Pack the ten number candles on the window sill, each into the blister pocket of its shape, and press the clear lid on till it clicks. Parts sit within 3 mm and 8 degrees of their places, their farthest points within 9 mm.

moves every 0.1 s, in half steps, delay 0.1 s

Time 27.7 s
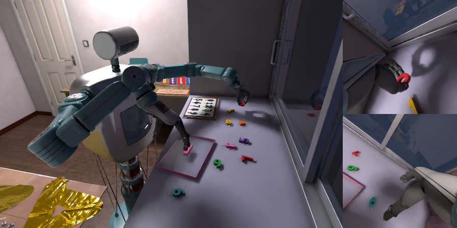C527 R495593385500600500586500449096t515488623i521606624m504606625e417576363 L602639547500600500412500453026t515474624i522434625m504432625e525591583

L439498561500462500500
L439500561500462503500
L438500560500462503500
L438502560501460501500
L438500560500460500500
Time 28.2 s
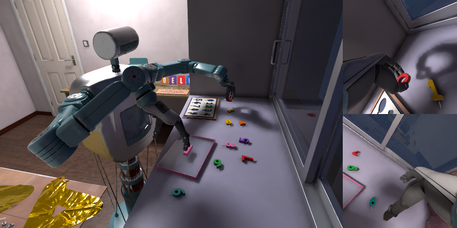C527 R495593385500600500586500449096t515488623i521606624m504606625e417576363 L586638563500600500434500425026t515474624i522434625m504432625e516587594

L438500560500462500500
L439500558500462503500
L441502557500464503500
L445506555500466500500
L455518545500472500500
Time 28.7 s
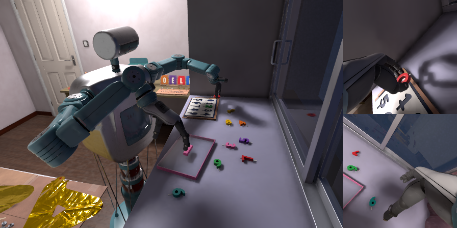C527 R495593385500600500586500449096t515488623i521606624m504606625e417576363 L570638579500600500464500407026t515474624i522434625m504432625e506582603

L467528532500478503500
L482530516500488503500
L494524506
L499514501
L500506500
